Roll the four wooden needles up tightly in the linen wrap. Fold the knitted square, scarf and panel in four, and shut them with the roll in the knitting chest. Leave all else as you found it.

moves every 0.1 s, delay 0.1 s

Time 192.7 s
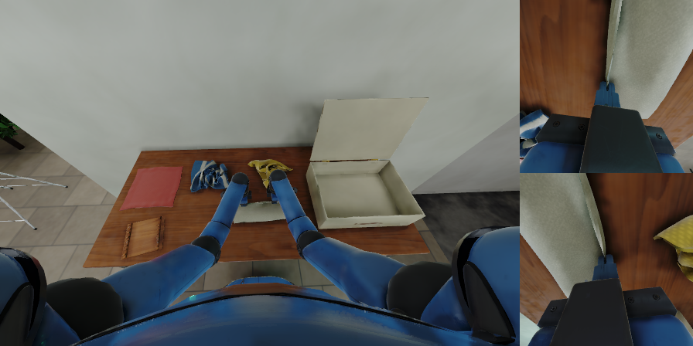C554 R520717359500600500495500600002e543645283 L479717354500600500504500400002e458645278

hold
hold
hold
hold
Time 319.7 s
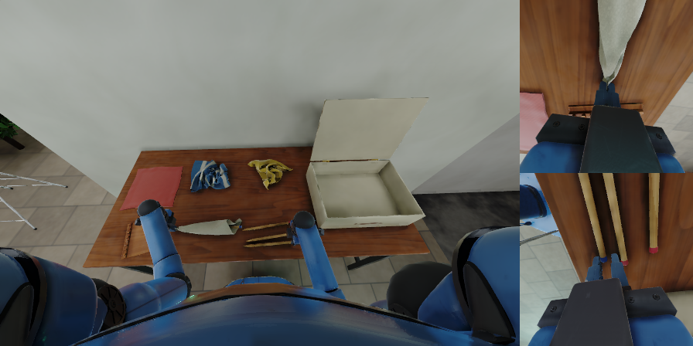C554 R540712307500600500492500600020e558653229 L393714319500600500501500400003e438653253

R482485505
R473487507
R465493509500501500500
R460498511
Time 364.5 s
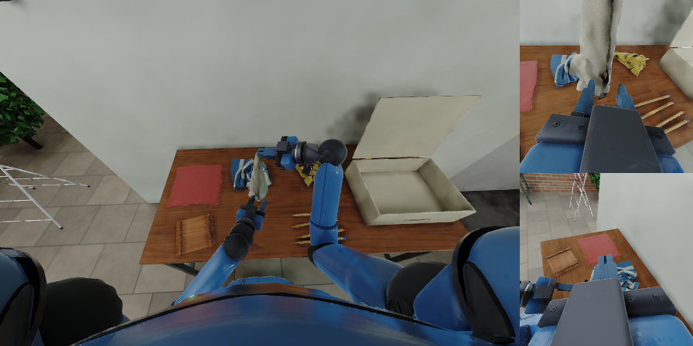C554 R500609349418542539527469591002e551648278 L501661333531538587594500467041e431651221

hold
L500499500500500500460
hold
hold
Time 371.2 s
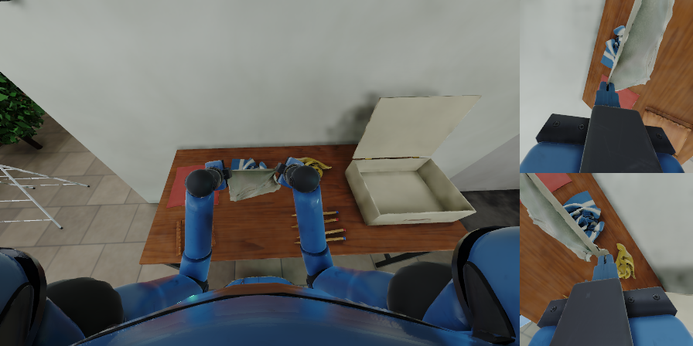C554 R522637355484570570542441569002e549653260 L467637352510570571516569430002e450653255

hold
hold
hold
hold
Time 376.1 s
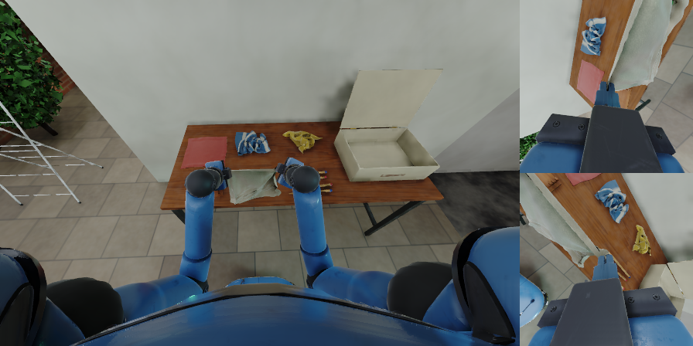C554 R522637355484570570542441569002e549653260 L467637352510570571516569430002e450653255

hold
hold
hold
hold
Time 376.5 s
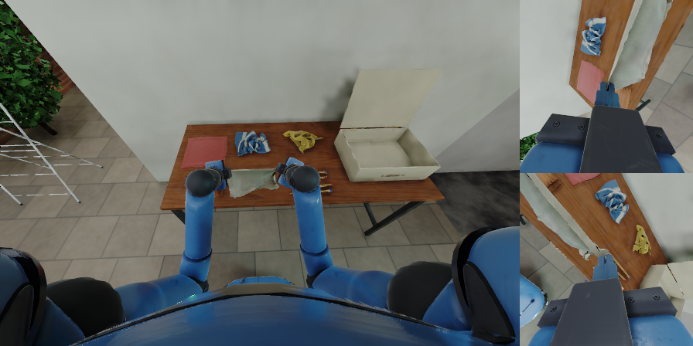C554 R522637355484570570542441569002e549653261 L467637353510570571516570430002e450653256

hold
R500500501 L500501501500500500500
R500500500 L500500500
hold
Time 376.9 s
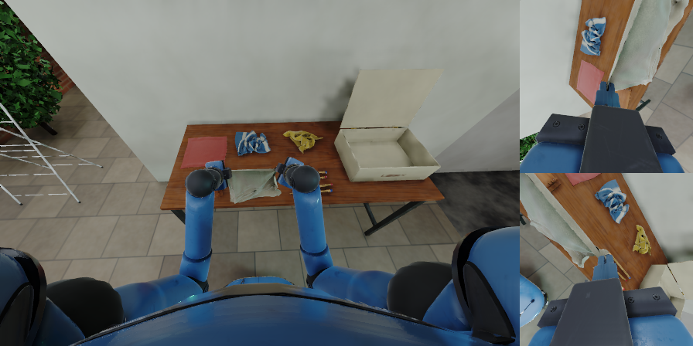C554 R521637355484570570542441569002e549653260 L467637352510570571516569430002e450653255

hold
hold
R501500500500500500500
hold
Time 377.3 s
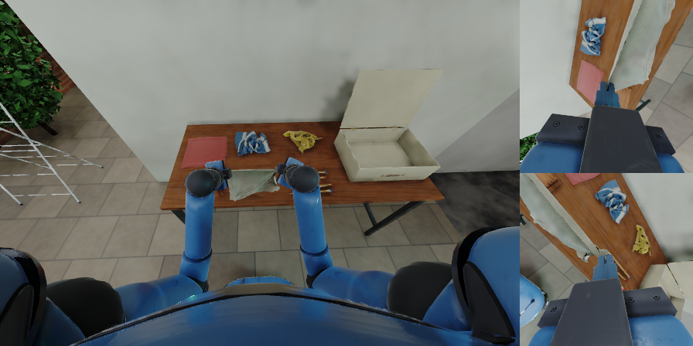C554 R521637355484570570542441569002e549653260 L467637352510570571515569430002e450653255

hold
hold
hold
hold
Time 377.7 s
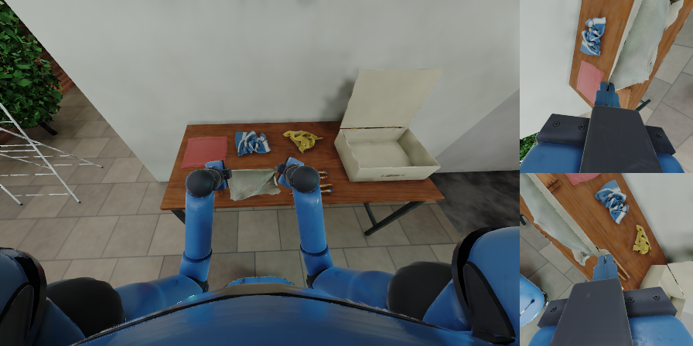C554 R521637355484570570542441569002e549653260 L467637352510570571515569430002e450653255

hold
hold
hold
hold
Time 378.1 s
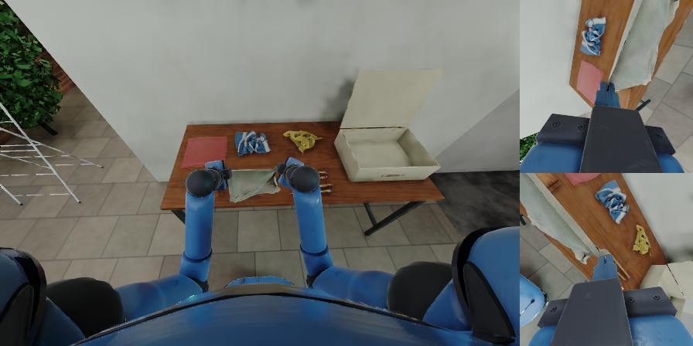C554 R521637355484570570542441569002e549653260 L467637352510570571515569430002e450653255

hold
hold
hold
hold
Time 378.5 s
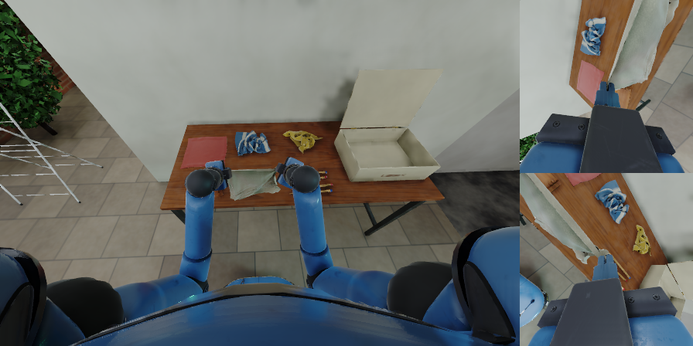C554 R521637355484570570542441569002e549653260 L467637352510570571515569430002e450653255

hold
hold
hold
hold
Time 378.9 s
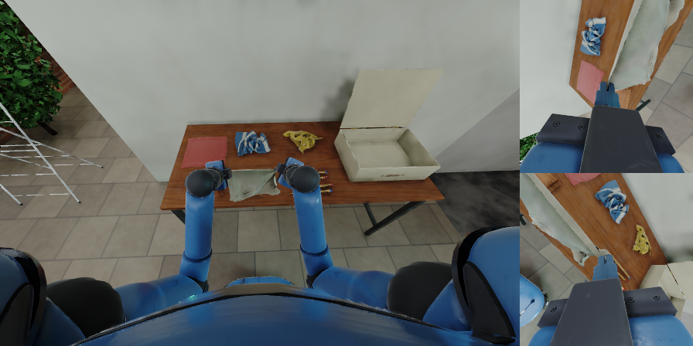C554 R521637355484570570542441569002e549653260 L467637352510570571515569430002e450653255

hold
hold
hold
hold
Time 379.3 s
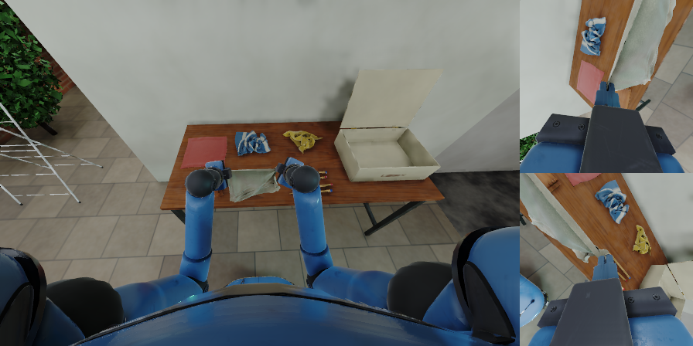C554 R521637355484570570542441569002e549653260 L467637352510570571515569430002e450653255

hold
hold
hold
hold
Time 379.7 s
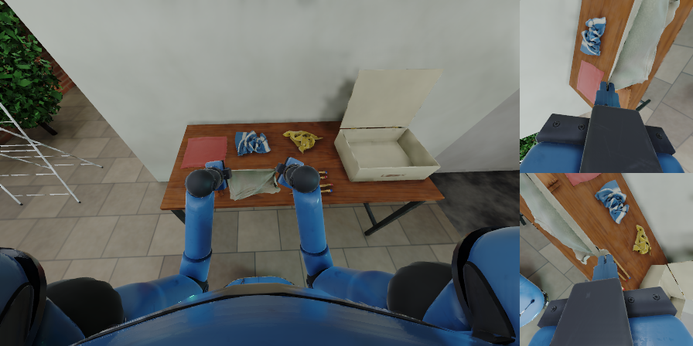C554 R521637355484570570542441569002e549653260 L467637352510570571515569430002e450653255

hold
hold
hold
hold
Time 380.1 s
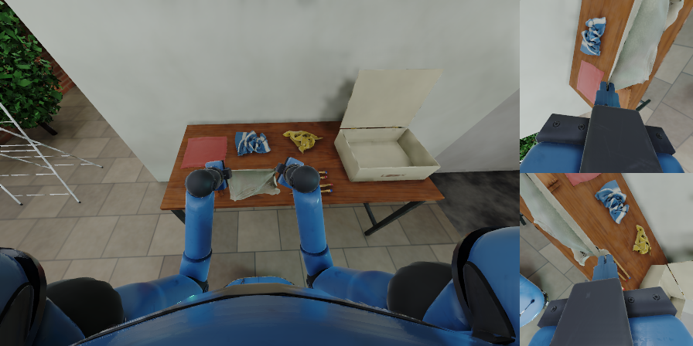C554 R521637355484570570542441569002e549653260 L467637352510570571515569430002e450653255

hold
hold
hold
hold
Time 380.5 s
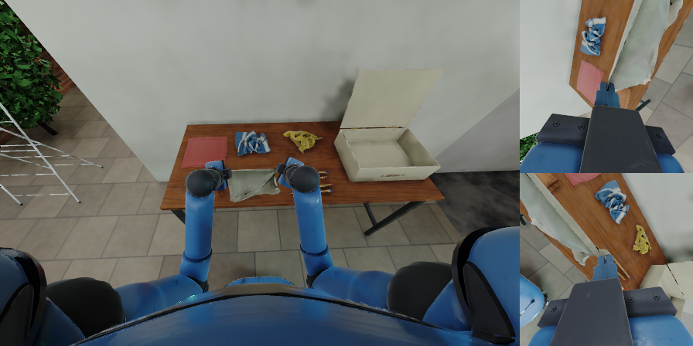C554 R521637355484570570542441569002e549653260 L467637352510570571515569430002e450653255

hold
hold
hold
hold
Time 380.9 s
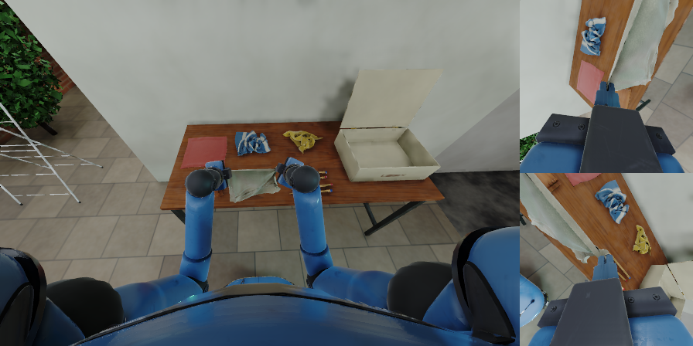C554 R521637355484570570542441569002e549653260 L467637352510570571515569430002e450653255

hold
hold
hold
hold
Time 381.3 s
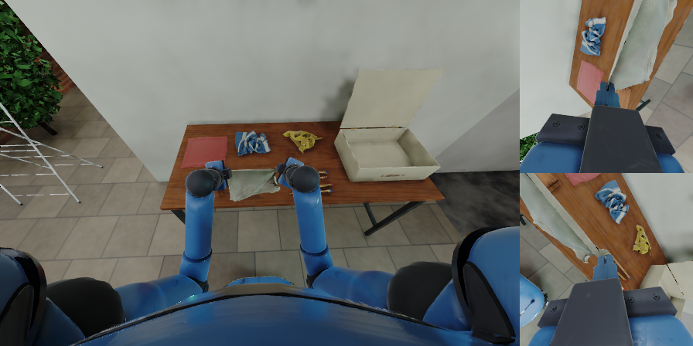C554 R521637355484570570542441569002e549653260 L467637352510570571515569430002e450653255

hold
hold
R501503495498500498500 L500503495497500501500
R501507490495500496500 L500506490494500503500
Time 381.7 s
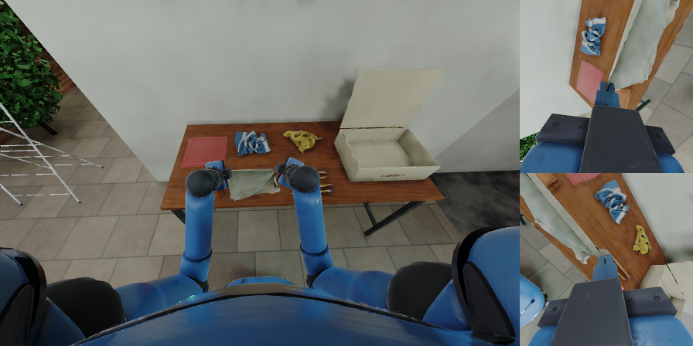C554 R521637355484570570542441569002e549653260 L467637352510570571515569429002e450653255

R501511484491499495500 L500510484492501505500
R501515480488499494500 L501514480489501506500
R501523480487499493500 L501523480487501505500
R501531483487499494500 L501531484487501504500
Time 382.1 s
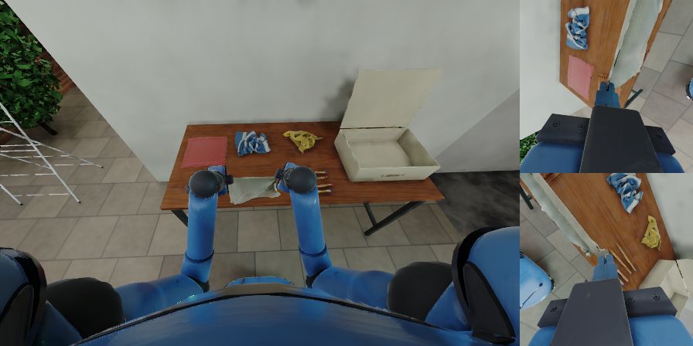C554 R522644347490581557536449578002e548653260 L468645344505581558509558419002e451653255

R501536488489499496500 L500536489488501503500
R500537493490499498500 L500537493490500502500
R500538497491499498500 L500538497492500501500
R501537500493500499500 L500537500493500500500
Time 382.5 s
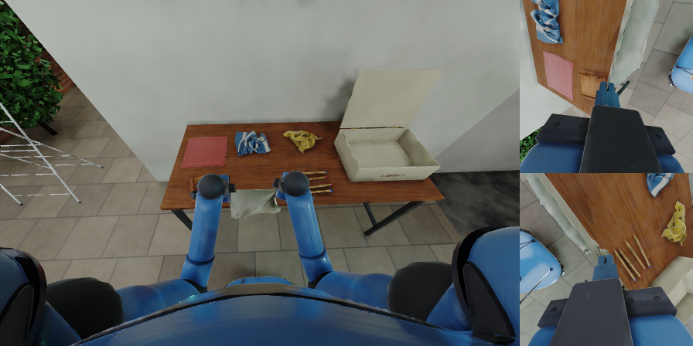C554 R522660343493589545532460586002e549653256 L468660341503589545506545411002e450654251

R501537501493500499500 L500537501493500500500
R500537502494499499500 L500537503494500500500
R500537503494499499500 L500537504494500500500
R500536504494500499500 L499537504494500500500
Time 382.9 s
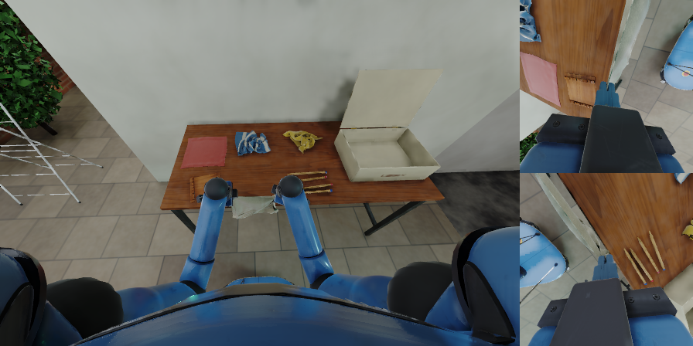C554 R522674344494593537531466589002e550654254 L468674342503593537506537407002e449654250

R500536505494500499500 L499536504495500500500
R500536506494500500500 L500536506495500501500
R500533511495500500500 L500534511495500501500
R500530517496500499500 L499530517496500501500
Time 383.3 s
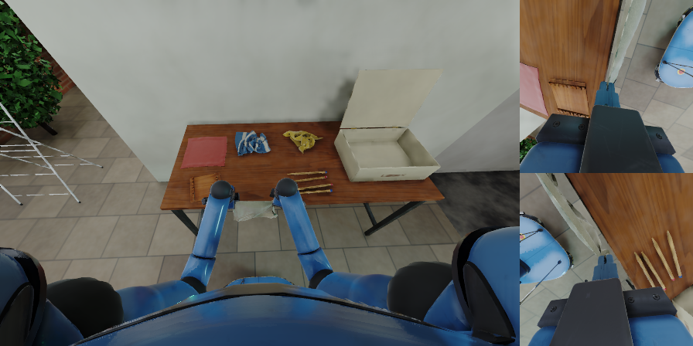C554 R522690347495596529531474591002e550653256 L468690345502596529505529404002e449654251

R499526524497500498500 L499526524497500501500
R499522528497500499500 L498523528497500501500
R499520529497500499500 L498521530
R499519529498500499500 L499519529498500501500
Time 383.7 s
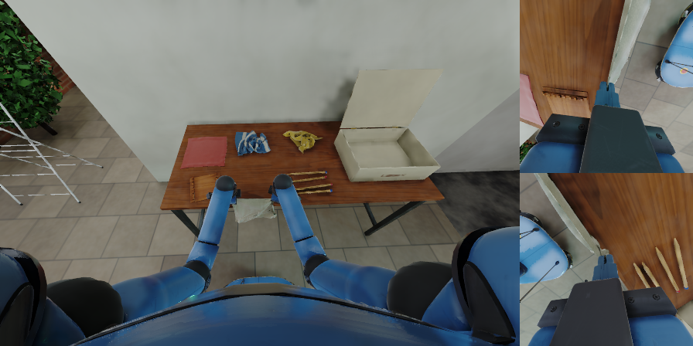C554 R521702359497597524531478593002e546651269 L467702357501597524505524403002e451651264

R500518527498500499500 L499518526498500501500
R500516524498500499500 L499516523498499501500
R499512518 L499512518
R500508513499500499500 L499508513
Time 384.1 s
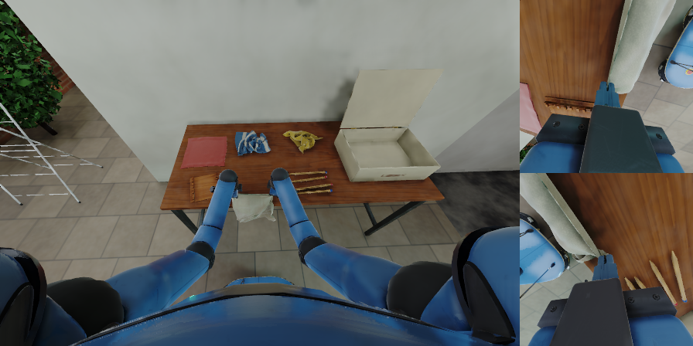C554 R520709369499598521530480593002e544646280 L467709367499598521505521402002e453646276

R500504507 L499505507500500500500
R500500502
hold
hold
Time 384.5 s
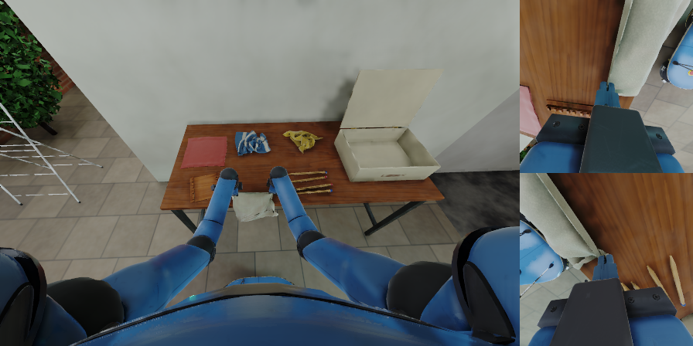C554 R520711371499598521530481593002e543645283 L467711369500598521505521402002e453645278

hold
hold
hold
hold
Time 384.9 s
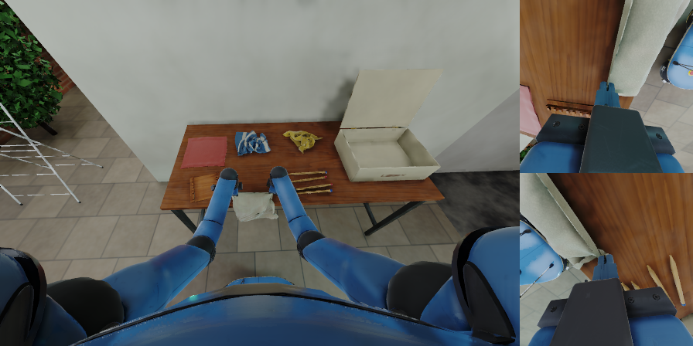C554 R520711371499598521530481593002e543645283 L467711369500598521505521402002e453645278

hold
hold
hold
hold
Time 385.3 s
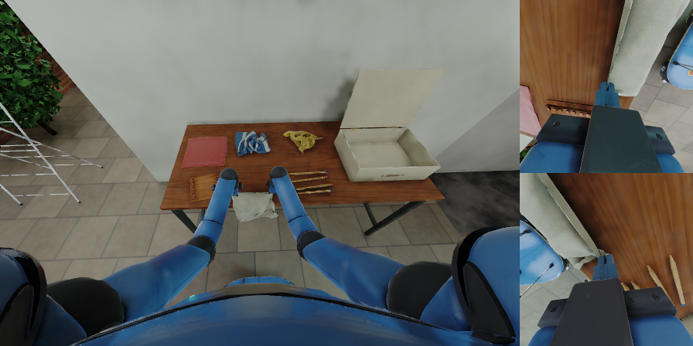C554 R520710371499598521530481593002e543645283 L467711369500598521505521402002e453645278

hold
hold
hold
hold
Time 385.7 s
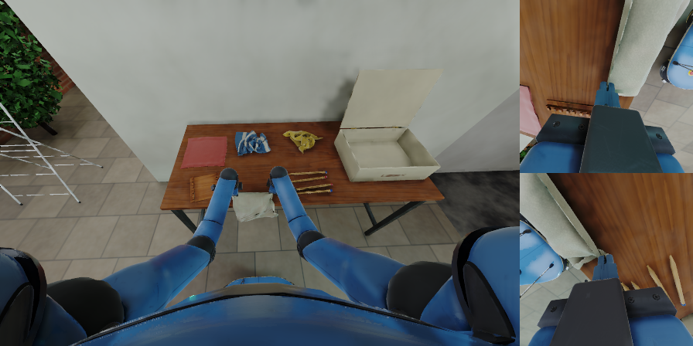C554 R520710371499598521530481593002e543645283 L467711369500598521505521402002e453645278

hold
hold
hold
hold
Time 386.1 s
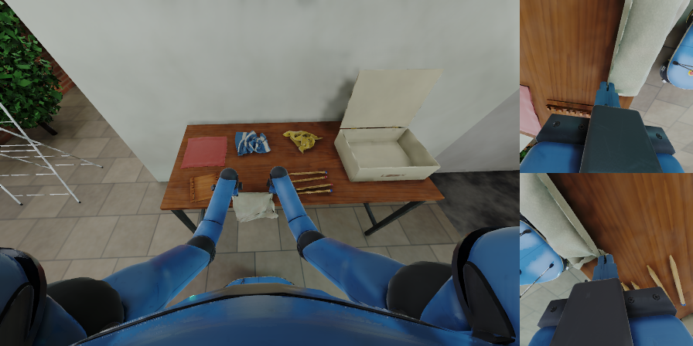C554 R520710371499598521530481593002e543645283 L467711369500598521505521402002e453645278

hold
hold
hold
hold
